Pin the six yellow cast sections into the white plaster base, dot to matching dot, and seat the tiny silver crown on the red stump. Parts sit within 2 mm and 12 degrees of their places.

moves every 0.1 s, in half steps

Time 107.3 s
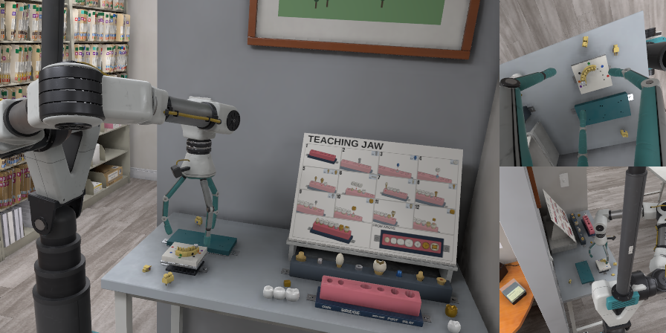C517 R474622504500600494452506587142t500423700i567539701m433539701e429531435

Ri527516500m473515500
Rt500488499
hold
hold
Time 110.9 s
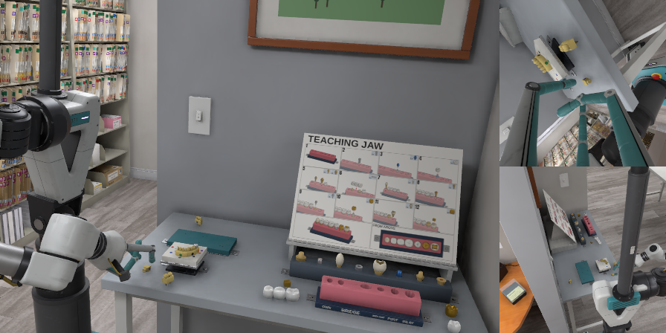C517 R443641494530558576409540505042t500478699i465480645m482510700e345568405

R497514503
hold
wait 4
R502496504
hold
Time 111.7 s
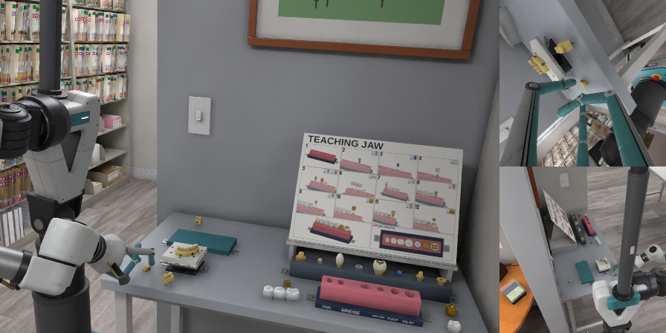C517 R443642494530558576409541505042t500478699i465480645m482510700e345568404

hold
hold
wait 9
R500502504500498500500
R501506506
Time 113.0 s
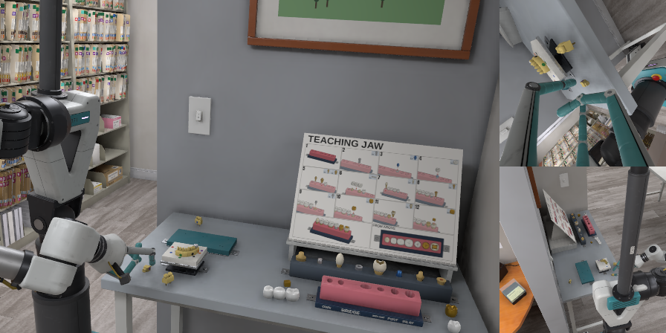C517 R443642494530558576409541505042t500478699i465480645m482510700e346568404

R501514508500496500500
R500518511
R501518513
R500514511
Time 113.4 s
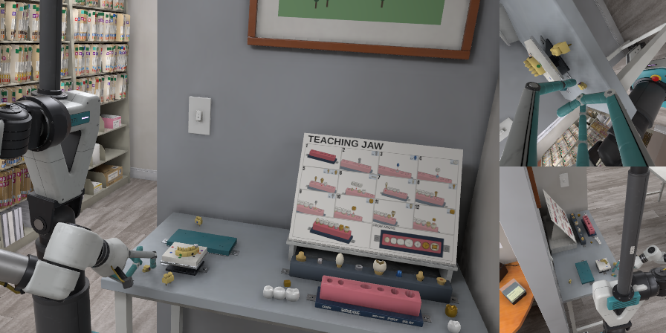C517 R444645496528558576409541503042t500478699i465480645m482510700e348570404

hold
R500502504
hold
hold
Rt500502501m503498501
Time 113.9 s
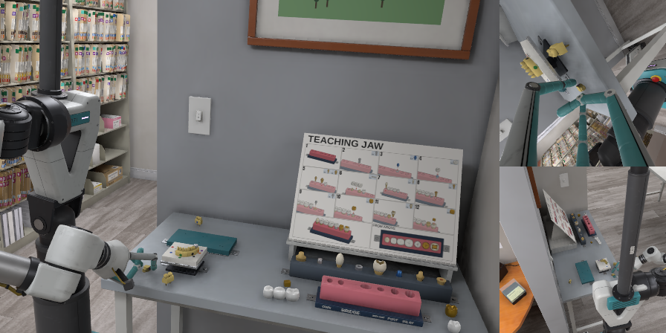C517 R444646496528558576409541503042t500478699i465480645m482510700e349570404

hold
Rt500502501m503498501
Rt500503501m504497500
Rt500504500m505497499
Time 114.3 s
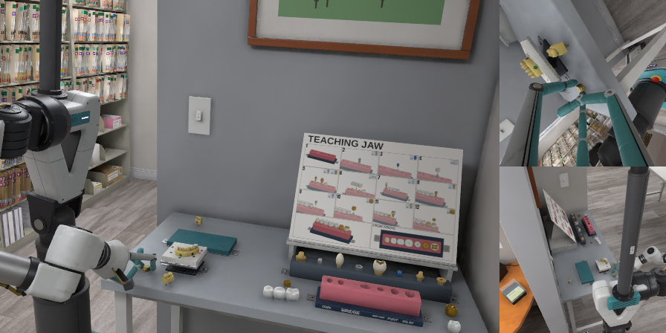C517 R444646496528558576409541503036t500482701i465480645m487507700e349570404

Rt500505500m505497499
Rt500505499m504498499
Rt500505499m505497499
Rt500505499
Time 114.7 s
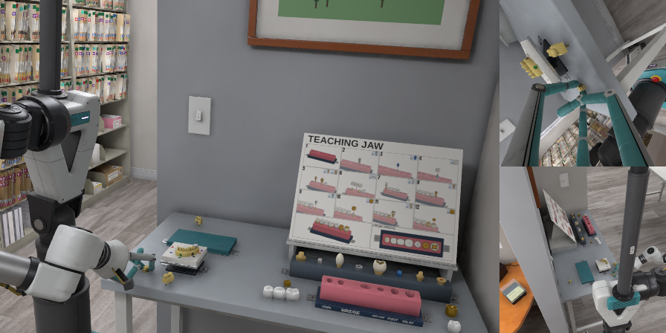C517 R444646496528558576409541503032t500485701i465480645m490507700e349570404

Rt500505499m505496499
Rm505495498
Rt500506499m505493498
Rm505493497
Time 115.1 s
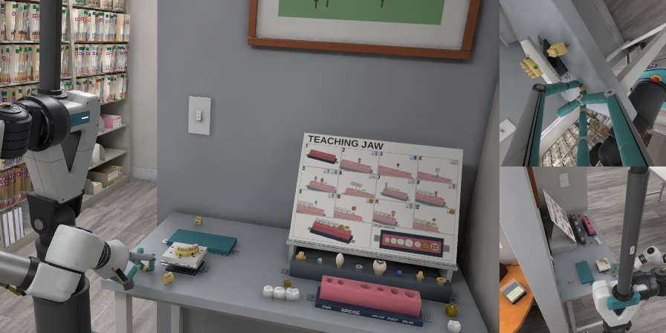C517 R444646496528558576409541503031t500486701i465480645m490506700e349570404

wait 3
R499500503
hold
hold
R497494499
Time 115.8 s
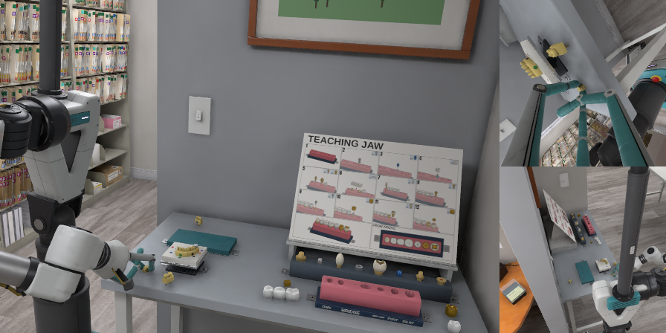C517 R444646496528558576409541503031t500486701i465480645m490506700e349570404

R497486497
R495468494498500501500
R495446494
R504422498490500502500
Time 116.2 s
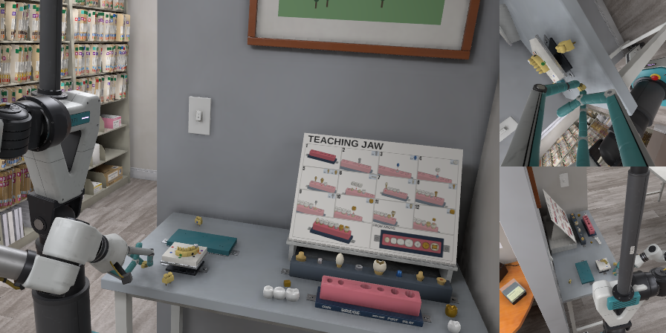C517 R443640495528559576409540503031t500486701i465480645m490507700e347569404

R513404509478498505500
R531396521459496512500
R544400530442496517500e633458484
R557412534430498520500e692428493
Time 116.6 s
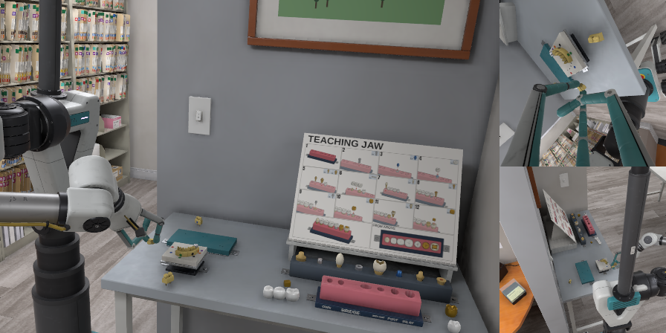C517 R448625497522577560406534491031t500486701i465480645m490507700e356565403

R562426536422500522500
R566440538419500521500
R565454541419498521500
R564468544422498522500
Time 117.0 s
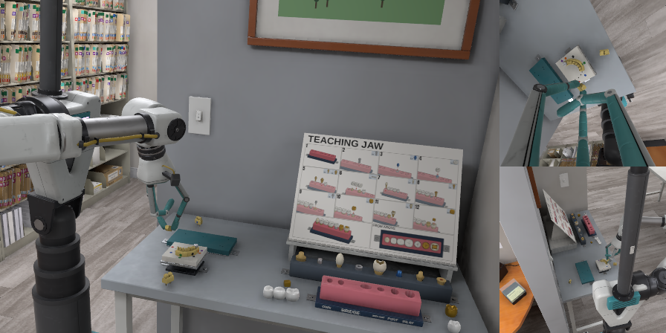C517 R458617500511598519403515479031t500486701i465480645m490507700e398546410

R562482545423496524500
R563498546422496526500
R563516546418496528500
R563532546420496527500
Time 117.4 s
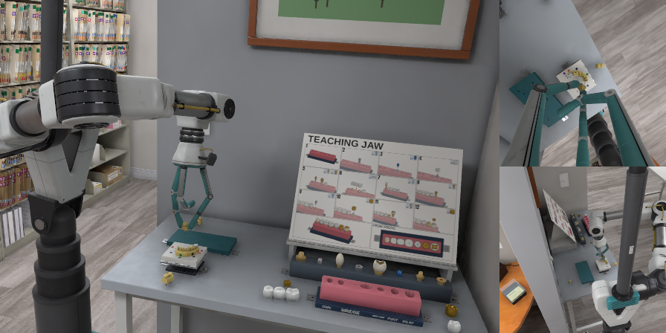C517 R469618504495596473404488476031t500486701i465480645m490507700e434531440

R554546542432496524500e623498699
R541550532446496518500e585514659
R523542518466496511500e549516605
R510530508
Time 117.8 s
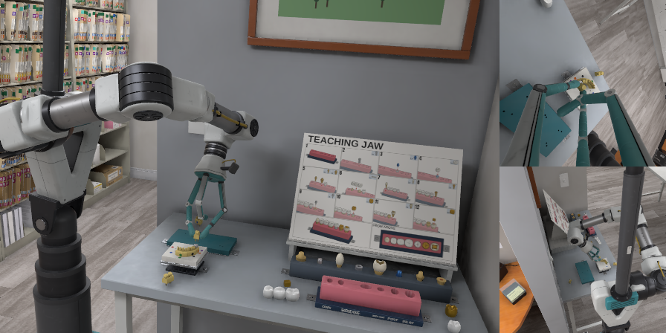C517 R475625508486583446406471481031t500486701i465480645m490507700e451532470

R503516503494498501500
hold
hold
hold
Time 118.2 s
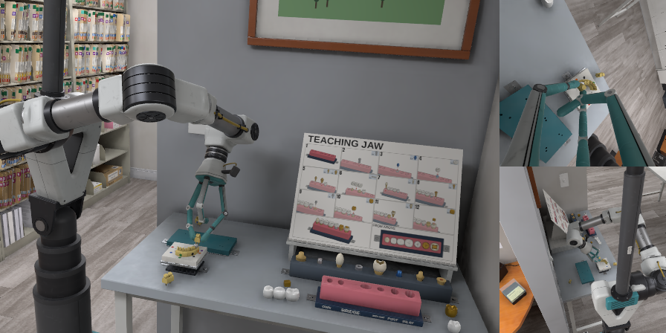C517 R475626507486582444406471480031t500486701i465480645m490507700e452533472

hold
hold
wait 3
R497498503499502498500
R497500503499502494500
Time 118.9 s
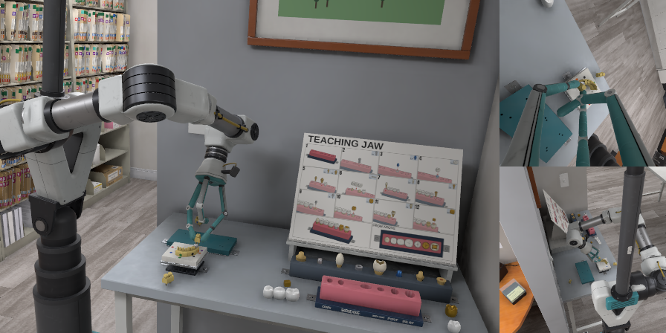C517 R475626508486582444406471481031t500486701i465480645m490507700e452533473

R497506503499502492500
R497510503499504492500
R497514503499502494500
R497516503
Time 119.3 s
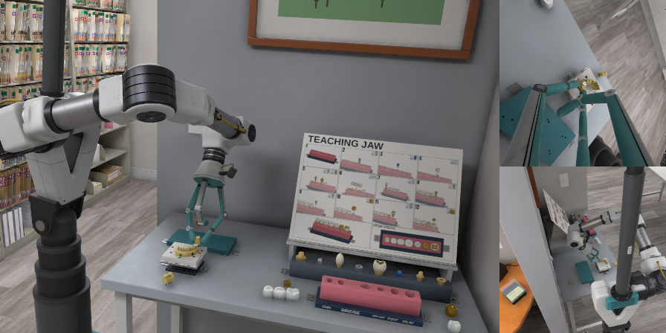C517 R475628508489582444405475482031t500486701i465480645m490507700e452533473

R498514501
R498510501
R499506503
hold
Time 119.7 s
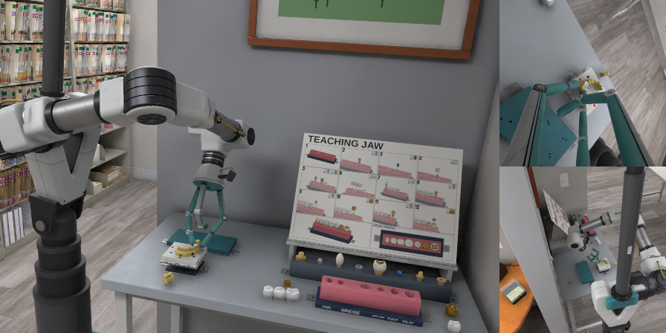C517 R475630508490582444405476482031t500486701i465480645m490507700e453534473

R499500503
hold
hold
R499500503
hold
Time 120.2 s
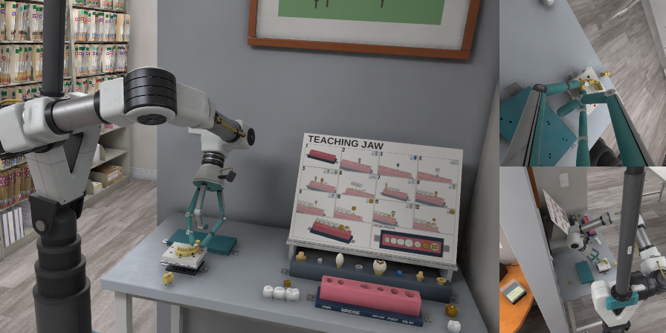C517 R475631508490582444405476482031t500486701i465480645m490507700e453534473

R499502503
R499504503
hold
R499502503
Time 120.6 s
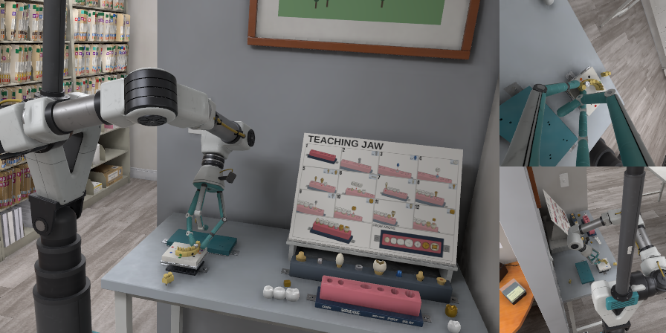C517 R475632508490582444405476482031t500486701i465480645m490507700e453535473

hold
hold
hold
Rt500497499m497502500
Rm497502499
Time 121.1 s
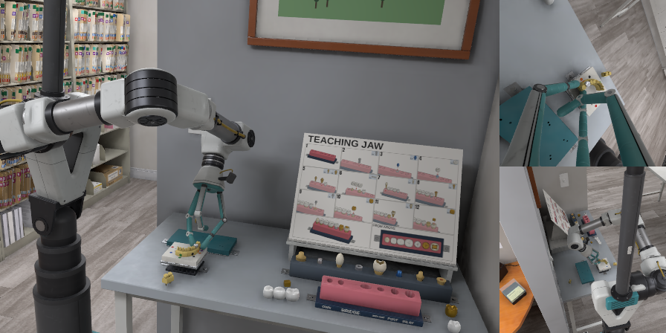C517 R475632508490582444405476482032t500485701i465480645m490507700e453535473

Rm497501499
Rt500496500m497502500
Rm497501500
Rt500496499
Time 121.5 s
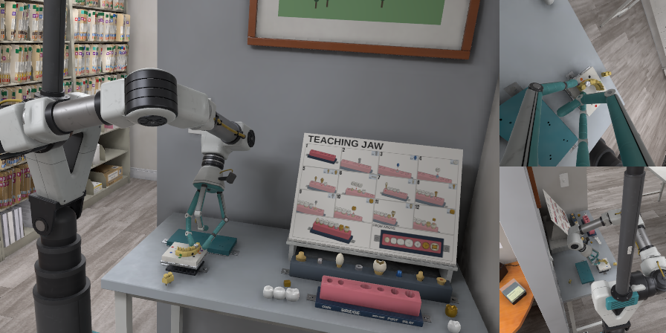C517 R475632508490582444405476482038t500480700i465480645m486509699e453535473

Rt500497499
hold
hold
hold
R497492503
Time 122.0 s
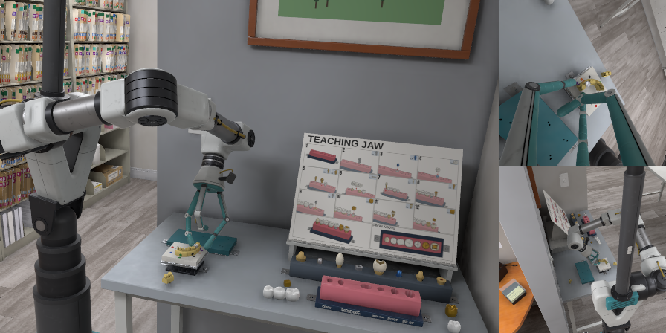C517 R475632508490582444405476482041t500477699i465480645m485509699e453535473

R498484505
R499470512
R500460520503496501500
R500458539512486508500
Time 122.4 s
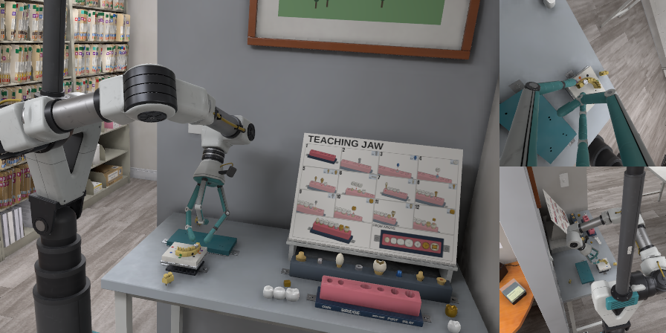C517 R475627510490583445405476481041t500477699i465480645m485509699e452533473

R497466563522474514500
R493480591537458523500
R491494616547444527500
R489502632555434526500
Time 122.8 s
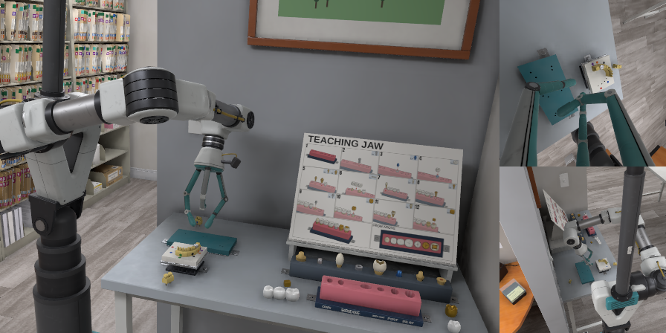C517 R474625527490592461418471452041t500477699i465480645m485509699e453534473

R489508637558428522500
R488510639558426518500
R489512637559426513500
R490516629555428506500e513564501
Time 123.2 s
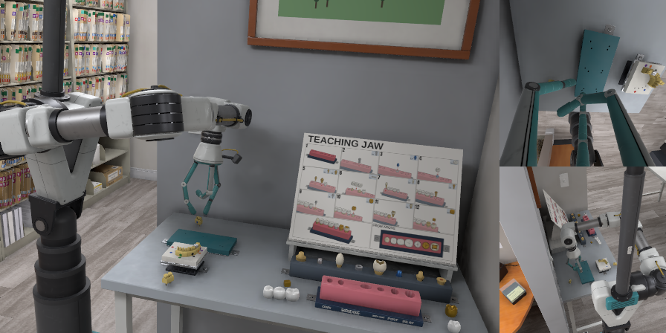C517 R472627552490599490450487414041t500477699i465480645m485509699e456544474

R491522616551436501500e512564501
R492534589539452500500
R494544560526468499500
R497544532
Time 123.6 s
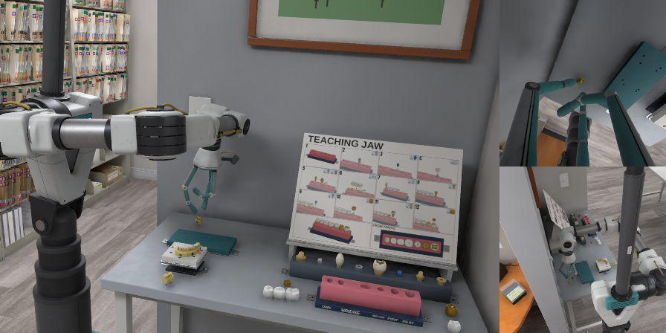C517 R471634567490599509476506403041t500477699i465480645m485509699e457554475

R498536514506492499500
R498522505
hold
hold
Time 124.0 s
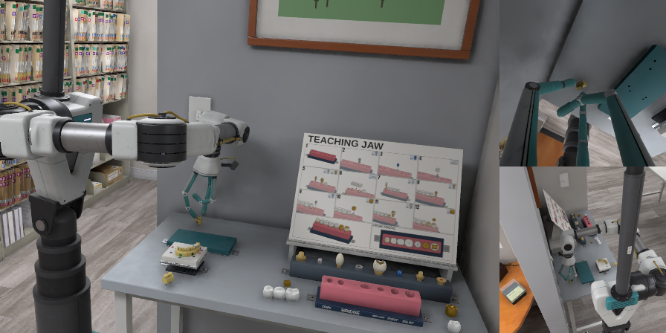C517 R471637568489599510478508403041t500477699i465480645m485509699e458557475

hold
hold
Rm498501500
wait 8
R499504503
R499508503
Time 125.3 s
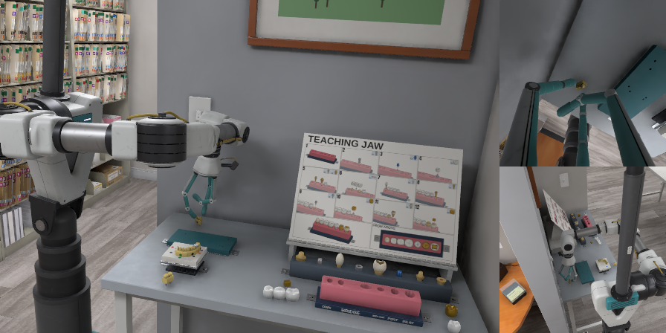C517 R471638568490599510478508403042t500477699i465480645m483510699e458558475

R497518503497500499500
R496522502
R496522502
R498516501498500501500
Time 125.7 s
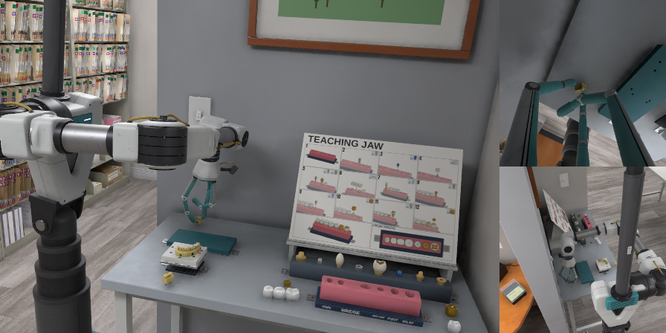C517 R471641568490599509478507403042t500477699i465480645m483510699e458559475

hold
hold
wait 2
Rt500502501m503498501
hold
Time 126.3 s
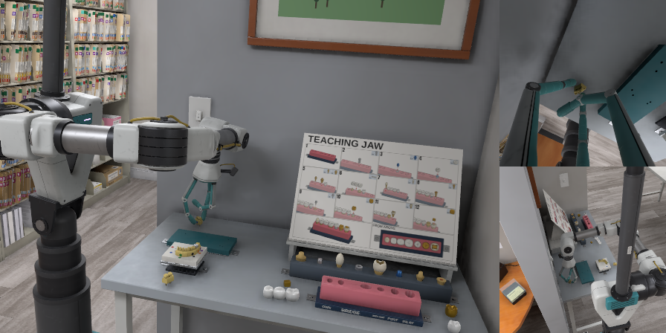C517 R471642568489599509478506403040t500478700i465480645m484509700e458560476

Rt500502501
Rt500503501m504497500
Rt500504501m504497500
Rt500505500m505497500
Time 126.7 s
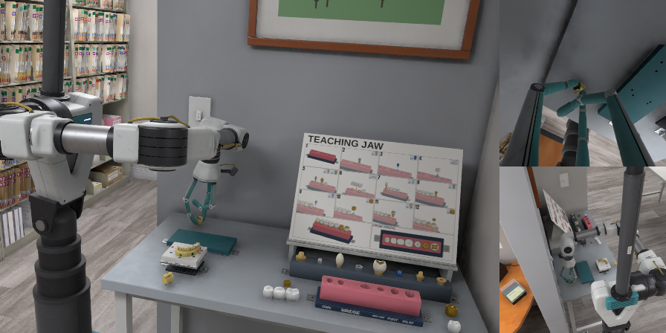C517 R471642568489599509478506403034t500483701i465480645m489506700e458560476

Rt500506499m504498499
Rt500507499m505497499
Rt500507498m506495498
Rt500508497m506493497
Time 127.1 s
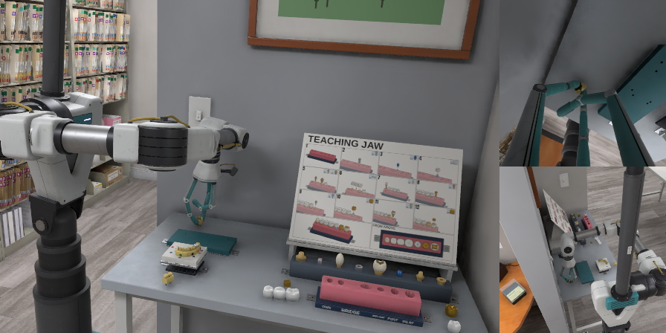C517 R471642568489599509478506403031t500486701i465480645m491508700e458560476

Rt500508497m505491497
hold
hold
R499494503
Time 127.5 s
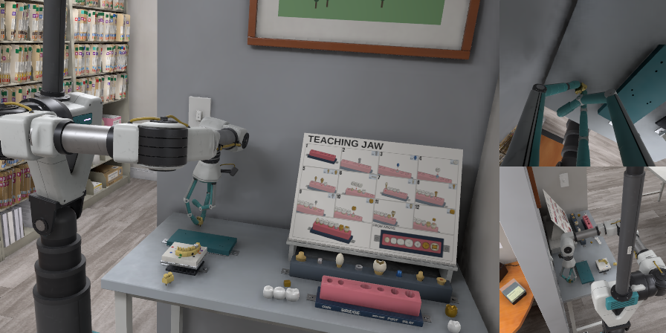C517 R471642568489599509478506403030t500487700i465480645m491508700e458560476

R499484503
R499466503
R499452498
R498440486500502500500
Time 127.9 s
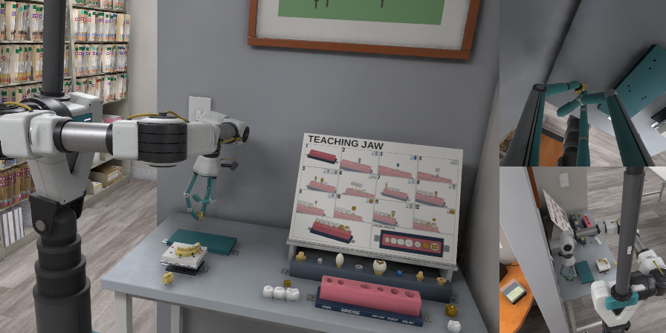C517 R471637568490599509478506403030t500487700i465480645m491508700e458557475

R495436469500506500500
R490446439500512500500
R485460413500518500500
R482474387500524500500
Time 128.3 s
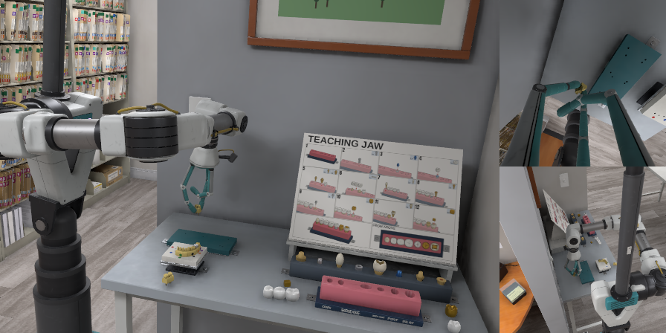C517 R470628557491599510470507405030t500487700i465480645m491508700e454552466

R481482375498526501500
R478486369498528501500e430490378
R478488369498528501500e422492381
R478488369498528501500e412492384
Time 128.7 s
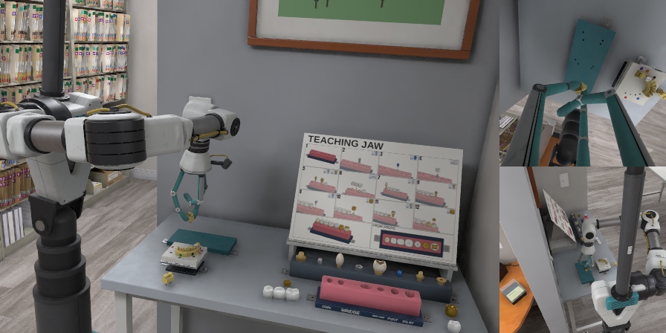C517 R467626534493599512455507411030t500487700i465480645m491508700e443551445

R478490369498526501500
R479488371498526501500
R479492376499526503500
R482498392499524503500
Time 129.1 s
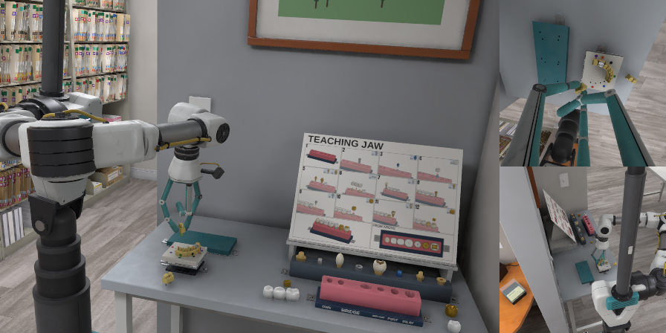C517 R464625511494599513442507419030t500487700i465480645m491508700e427551427

R486504414500518500500
R491510447498512501500
R495510474
R499508492
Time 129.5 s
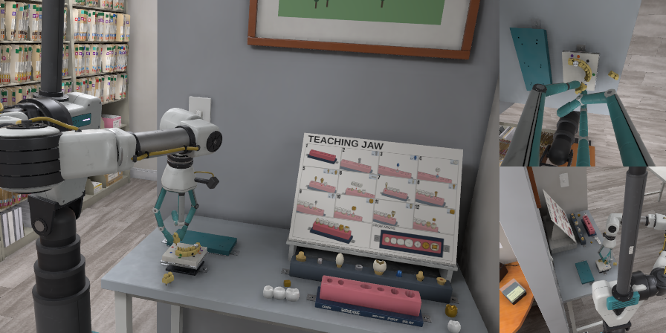C517 R462626502495599513436507423030t500487700i465480645m491508700e418553419

hold
hold
hold
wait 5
R497498503501504497500
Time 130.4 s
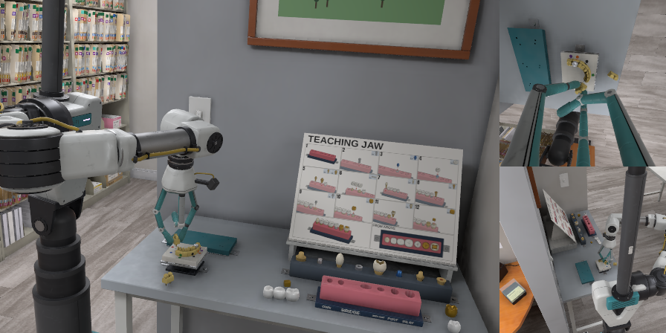C517 R463627502495599513436506423030t500487700i465480645m491508700e418553419

R497500503502508495500
R496506502502510495500
R496512502502512495500
R498516501
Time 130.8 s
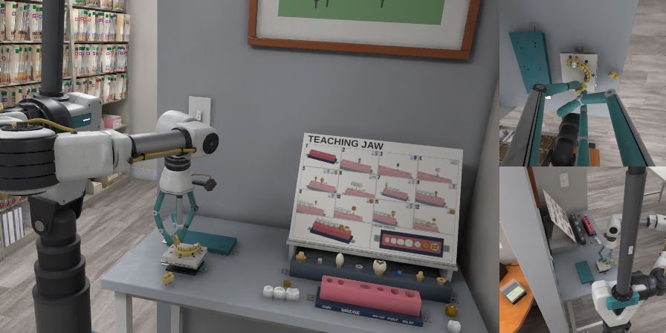C517 R462628502498599514432509427030t500487700i465480645m491508700e416554418

R499518503501506497500e490506493
R499516503
R499514503
hold
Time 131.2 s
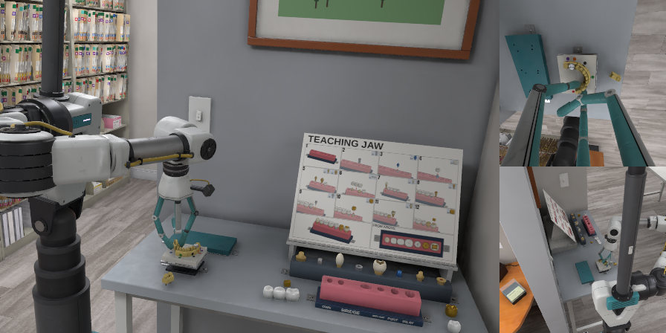C517 R463631502499599514431510429030t500487700i465480645m491508700e415555417

R497506503
hold
hold
R499498503
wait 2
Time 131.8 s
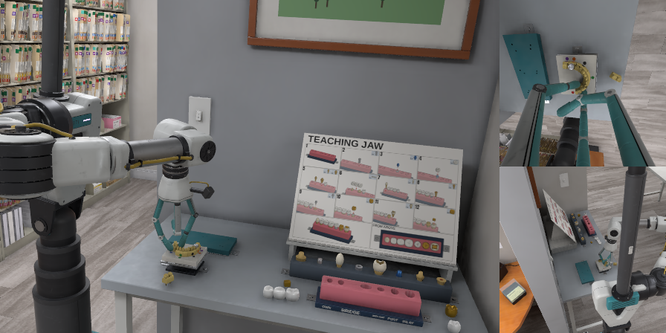C517 R462632502499599514431510429030t500487700i465480645m491508700e415555417

hold
R499500503
R499502503
R499504503
R499504503
hold
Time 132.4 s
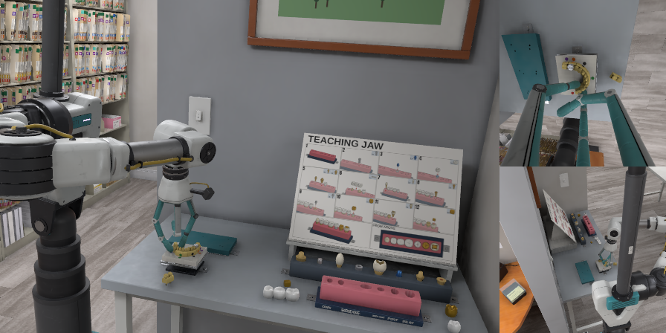C517 R462633502499599514431510429030t500487700i465480645m491508700e415555417

hold
hold
Rt500497499m496502500
Rm497502499
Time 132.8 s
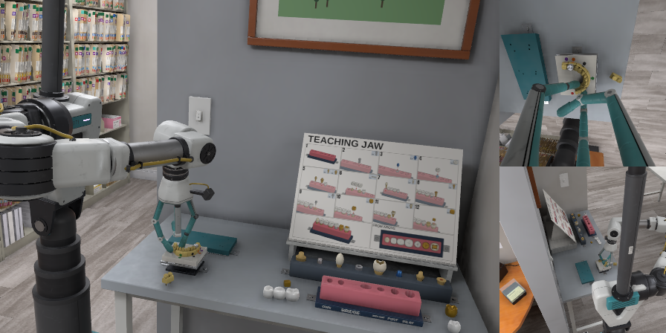C517 R462633502499599514431510429033t500486699i465480645m489509700e415556417

Rm497502499
Rt500495500m497502500
Rt500495500m497500500
Rm498499500
